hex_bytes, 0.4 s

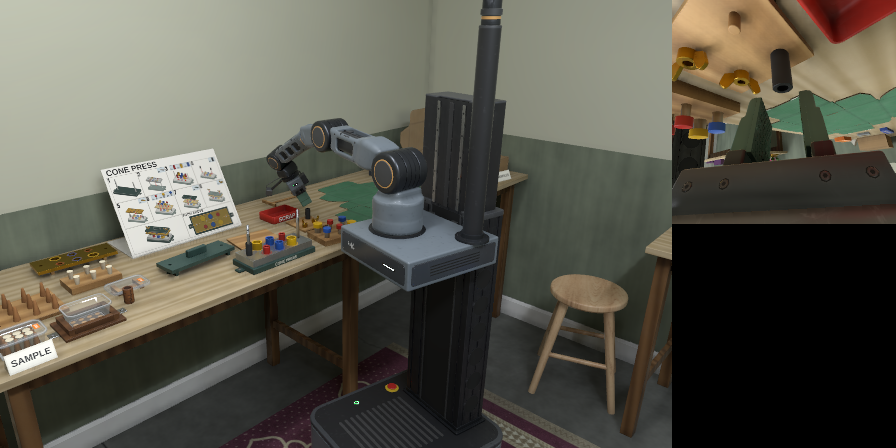R -118 650 1966, 46 88 10, -21 0 98, 29. Base. Camera 733, 0 35 94, 100 1 0

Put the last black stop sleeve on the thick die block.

83A8068687FB8007E5B0B800800800
